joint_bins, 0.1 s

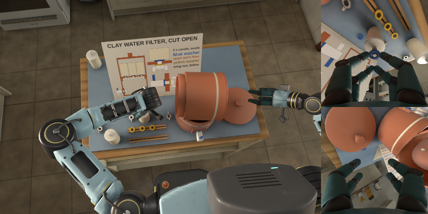R joints -25 54 21 123 87 -62 -84, 433 -280 1021, 47 57 -67, -24 82 53, 58, tips 19 -37 131, 19 37 131, -19 37 131, -19 -37 131. L joints 91 48 -109 117 66 -81 28, 452 206 974, 22 22 -95, -70 71 0, 21, tips 18 18 131, 19 -19 131, -19 -6 131, -19 5 131. Torso joints 791. Base. Camera 116 150 1941, 32 -3 -95, -11 -99 0

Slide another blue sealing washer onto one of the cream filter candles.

128 128 128 128 128 128 128 134 128 128 128 128 128 128 128 128 128 128 128 128 128 128 128 128 128 128 129 13 128 128 128 128 128 128 128 128 128 128 128 128 128 128 128 128
